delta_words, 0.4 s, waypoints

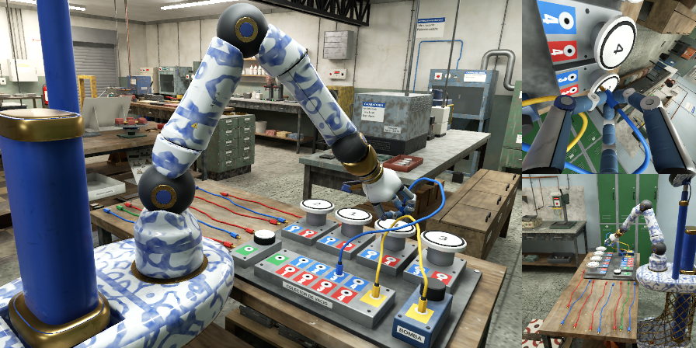R 359 323 876, 65 69 32, 61 -73 31, 11, tips 0 -13 144, 13 8 145, -11 6 145. Base. Camera 1363, 1 26 96, 100 -3 0

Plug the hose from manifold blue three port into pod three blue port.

R right 45 down 65 near 35 ccw 1 close 11t500512494i478487486m521488486 B500500500
